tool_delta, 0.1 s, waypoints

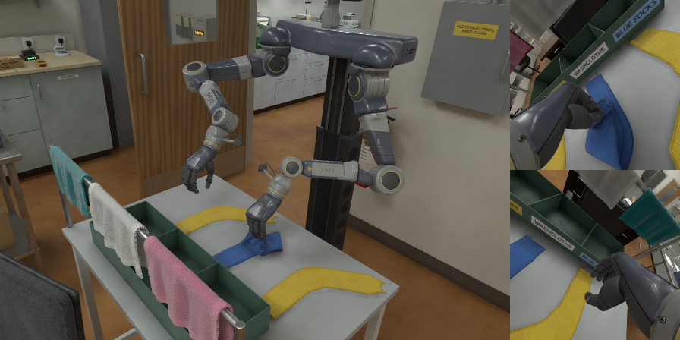R -155 640 1088, 0 100 0, -73 0 -68, 33, tips 15 23 124, 21 70 125, 4 71 125, -13 71 122, -28 73 109. L 32 736 979, 0 100 0, 78 0 63, 0, tips 16 -45 124, 22 -51 126, 3 -48 126, -13 -47 122, -27 -49 109. Base. Camera 794, 2 46 89, 100 -4 0

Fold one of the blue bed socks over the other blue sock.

R500500500500500500501t500500500i500500500m500500500r500500500l500500500 L500501501500500501500t502479491i498513495m501508496l500500500 B500501500
